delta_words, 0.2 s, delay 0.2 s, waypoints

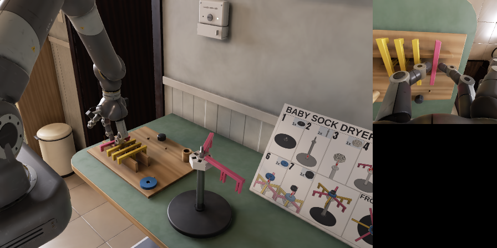R -264 589 1006, -5 100 5, -70 -7 71, 15, tips 0 -20 175, 30 125 157, 0 18 178, -30 124 157. Base. Camera 1497, 0 46 89, 100 -1 0

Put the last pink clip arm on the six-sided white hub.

R near 1 close 15t500503500i500499501m500493498r500500500 B501500500
